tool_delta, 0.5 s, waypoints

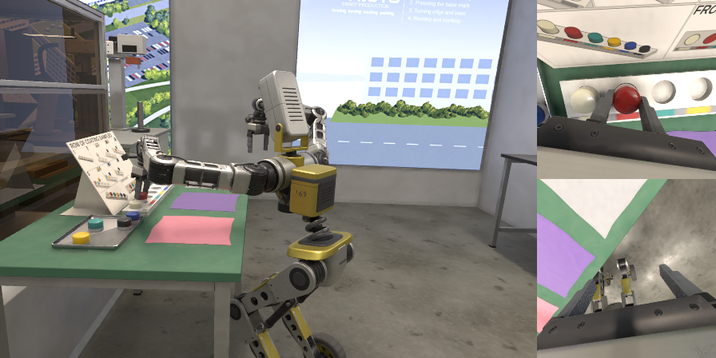R -38 256 1770, 0 100 0, 59 0 81, 110. L -483 405 1431, -19 98 5, 26 0 97, 44. Base. Camera 460, 1 22 98, 100 -5 0

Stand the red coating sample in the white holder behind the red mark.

R500500500 L497500513500500500490 B500500500
